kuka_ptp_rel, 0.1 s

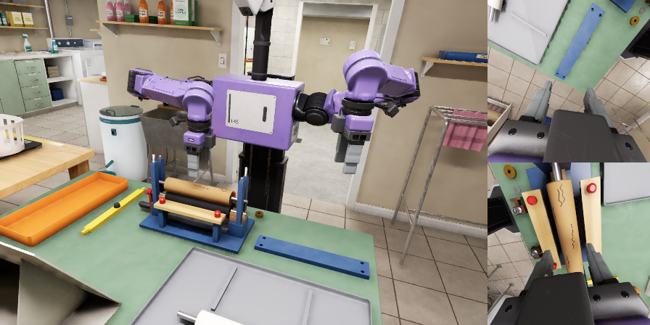R joints 103 21 86 91 -42 -111 12, 485 -19 203, 0 0 -100, 100 7 0, 56. L joints 147 61 47 93 -24 -122 -2, 485 381 312, 0 0 -100, -93 -38 0, 56. Torso joints 724. Base. Camera 1192 385 586, -86 -32 -40, -37 93 6

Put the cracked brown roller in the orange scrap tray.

R: PTP_REL {A1 -0.83, A2 0.18, A3 -0.47, A4 0.27, A5 -1.34, A6 1.07, A7 -0.53}
